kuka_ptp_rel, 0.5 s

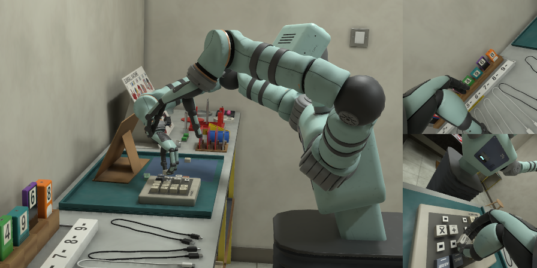R joints 116 65 -112 81 -59 96 39, 526 -223 76, 0 0 -100, -68 73 0, 17, tips 13 24 104, 18 53 105, 4 53 105. L joints 52 129 -9 115 140 -81 54, 439 349 317, 0 0 -100, -100 0 0, 81, tips 13 10 103, 18 -89 104, 3 -90 105. Torso joints 139. Base. Camera 278 1694 616, 8 -97 -22, -100 -9 3

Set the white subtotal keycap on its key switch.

R: PTP_REL {A1 0.65, A2 14.70, A3 -1.69, A4 13.56, A5 8.07, A6 -27.78, A7 37.45}
R: GRIP(1.9)
L: PTP_REL {A1 -0.37, A2 -0.15, A3 0.47, A4 -0.29, A5 0.04, A6 -0.24, A7 0.05}
SET_torso({t1 -0.9})
